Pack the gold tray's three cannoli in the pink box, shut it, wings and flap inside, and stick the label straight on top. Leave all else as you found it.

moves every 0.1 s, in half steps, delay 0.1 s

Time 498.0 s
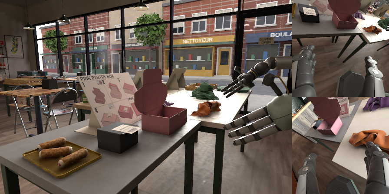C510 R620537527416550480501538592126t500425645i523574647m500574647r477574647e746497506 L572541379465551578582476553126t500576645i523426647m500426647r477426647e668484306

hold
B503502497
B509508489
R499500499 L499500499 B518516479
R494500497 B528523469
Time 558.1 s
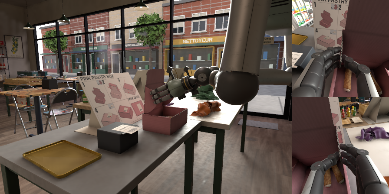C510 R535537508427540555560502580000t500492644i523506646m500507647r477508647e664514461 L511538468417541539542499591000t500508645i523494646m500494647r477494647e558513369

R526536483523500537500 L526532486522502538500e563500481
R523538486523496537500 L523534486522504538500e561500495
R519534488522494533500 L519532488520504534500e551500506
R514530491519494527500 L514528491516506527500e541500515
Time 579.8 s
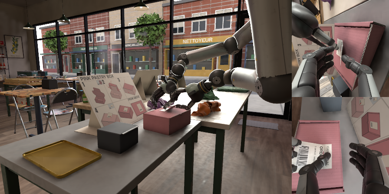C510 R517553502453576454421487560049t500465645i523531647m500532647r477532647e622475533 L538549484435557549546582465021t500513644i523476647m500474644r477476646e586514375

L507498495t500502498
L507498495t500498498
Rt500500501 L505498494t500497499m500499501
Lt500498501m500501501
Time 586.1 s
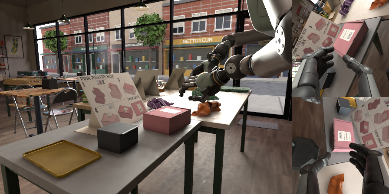C510 R568524505439571466426463556048t500466645i523532647m500532647r477532647e685455542 L544532446452550572570571498023t500515645i523476647m500474646r477476646e561490321

done
